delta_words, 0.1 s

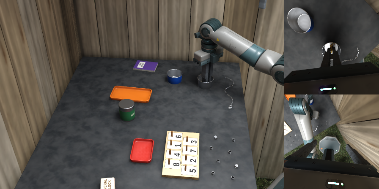R 480 563 1345, 0 100 0, 72 0 69, 128. L 250 925 1322, 0 100 0, 81 0 58, 9. Camera 1766, -2 60 80, 100 4 0

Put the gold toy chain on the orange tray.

R right 0 tipaway 0 L up 5 near 1 tipaway 1 tipleft 1 close 2
